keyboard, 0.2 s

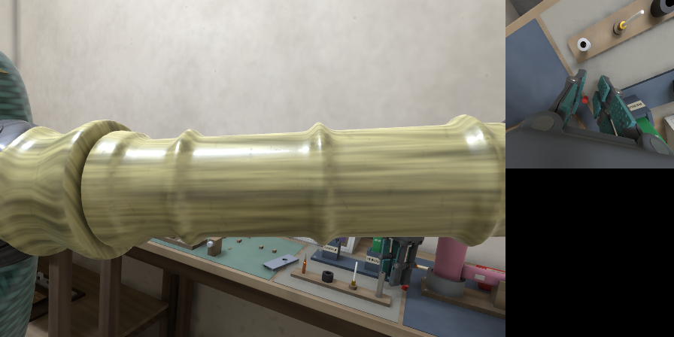R 356 324 730, 0 100 -1, -36 1 93, 23. Base. Camera 368, 2 16 99, 99 -10 0

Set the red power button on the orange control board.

> d9 f4 w4
